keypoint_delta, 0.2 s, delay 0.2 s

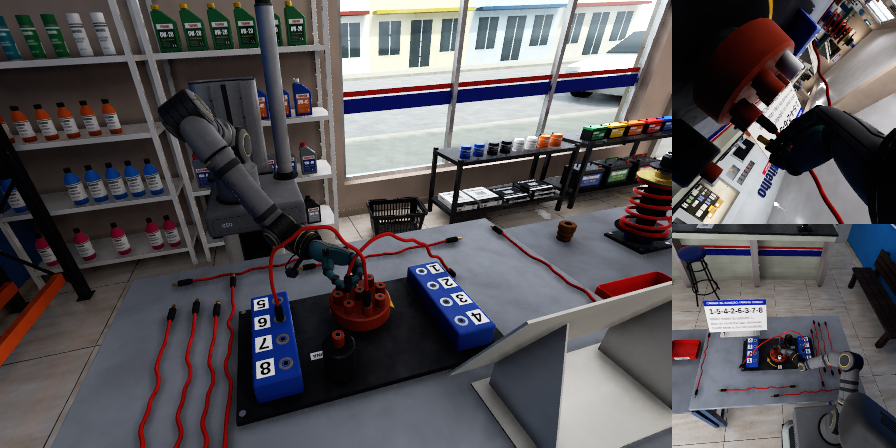R 3 392 479, 24 11 -96, 97 0 24, 10, tips 11 27 103, 17 49 105, 4 50 105. Base. Camera 531, -2 48 88, 100 5 0

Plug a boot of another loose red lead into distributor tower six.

R500500499510500502490500497t504521492i500487495m500491496
